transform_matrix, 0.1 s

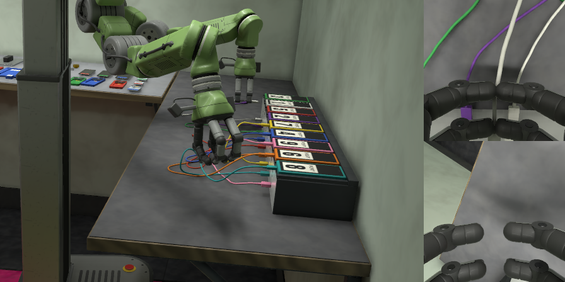R 319 -604 129, 20 -35 -91, -30 86 -40, 15, tips 18 -16 130, 18 16 131, -18 16 131, -18 -15 130. L 489 73 87, 4 -2 -100, 18 98 -1, 0, tips 18 8 131, 18 -6 131, -18 -7 130, -18 8 130. Base. Camera 144 -1638 523, 14 94 -31, 99 -12 8
right matrix: -0.931 -0.302 0.203 0.319 -0.358 0.865 -0.353 -0.604 -0.069 -0.401 -0.913 0.129; gripper: 0.015; thumb: 0.018 -0.016 0.130; index: 0.018 0.016 0.131; middle: -0.018 0.016 0.131; ring: -0.018 -0.015 0.130
left matrix: -0.983 0.180 0.040 0.489 0.180 0.984 -0.016 0.073 -0.042 -0.009 -0.999 0.087; gripper: 0.000; thumb: 0.018 0.008 0.131; index: 0.018 -0.006 0.131; middle: -0.018 -0.007 0.130; ring: -0.018 0.008 0.130
base: 0.000 0.000 0.000

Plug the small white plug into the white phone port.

right matrix: -0.931 -0.302 0.204 0.319 -0.358 0.865 -0.352 -0.604 -0.069 -0.401 -0.913 0.129; gripper: 0.016; index: 0.018 0.015 0.131; middle: -0.018 0.016 0.130; ring: -0.018 -0.016 0.131
left matrix: -0.984 0.173 0.047 0.494 0.173 0.985 -0.016 0.072 -0.049 -0.008 -0.999 0.085; thumb: 0.018 0.004 0.128; index: 0.018 0.001 0.127; middle: -0.018 -0.001 0.127; ring: -0.018 0.002 0.127
